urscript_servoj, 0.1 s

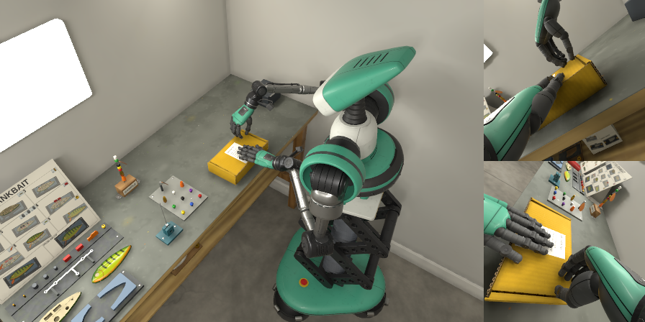R joints 54 42 -47 100 73 -71 -21, 517 -105 70, -1 -1 -100, 46 89 -2, 16, tips 15 31 124, 21 63 125, 4 62 125, -12 63 122, -28 65 109. L joints 1 15 -50 122 139 61 -130, 407 -23 -6, 44 -7 -89, -88 12 -45, 31, tips 56 -105 73, 27 -145 95, 4 -156 100, -18 -146 96, -40 -123 85. Torso joints 244. Base. Camera -87 992 1230, 34 -59 -73, -89 -46 -4
servoj([0.9487, 0.7262, -0.8256, 1.7384, 1.2788, -1.2329, -0.3583]) # right
rq_move(213) # right
set_thumb([0.015, 0.031, 0.124]) # right
set_index([0.021, 0.063, 0.125]) # right
set_middle([0.004, 0.062, 0.125]) # right
set_ring([-0.012, 0.063, 0.122]) # right
set_little([-0.028, 0.065, 0.109]) # right
servoj([0.0177, 0.2532, -0.8727, 2.1324, 2.4219, 1.0712, -2.2623]) # left
rq_move(174) # left
set_thumb([0.056, -0.105, 0.073]) # left
set_index([0.027, -0.145, 0.095]) # left
set_middle([0.004, -0.156, 0.100]) # left
set_ring([-0.018, -0.146, 0.096]) # left
set_little([-0.040, -0.123, 0.085]) # left
set_torso([0.244])
set_base([0.000, 0.000, 0.0000])

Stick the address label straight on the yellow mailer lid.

servoj([0.9557, 0.7231, -0.8274, 1.7361, 1.2800, -1.2453, -0.3525]) # right
rq_move(207) # right
set_index([0.021, 0.063, 0.126]) # right
set_middle([0.004, 0.065, 0.127]) # right
set_little([-0.027, 0.064, 0.109]) # right
servoj([0.0129, 0.2599, -0.8739, 2.1684, 2.4407, 1.1061, -2.2901]) # left
rq_move(182) # left
set_thumb([0.056, -0.104, 0.074]) # left
set_index([0.027, -0.141, 0.100]) # left
set_middle([0.004, -0.152, 0.103]) # left
set_ring([-0.018, -0.143, 0.099]) # left
